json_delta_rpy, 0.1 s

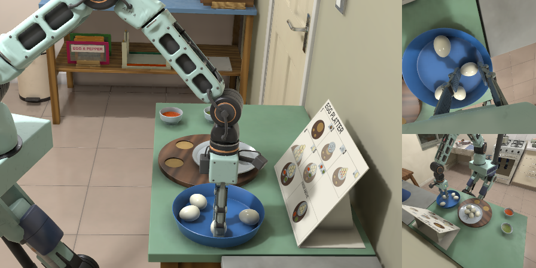R 568 64 37, 2 -9 -100, 26 -96 9, 48. Camera 764 -946 819, -21 85 -48, 96 26 5

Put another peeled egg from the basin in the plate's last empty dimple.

{"arm": {"position": {"x": 0.0, "y": 0.0, "z": 4.0}, "grip": 0.34}}
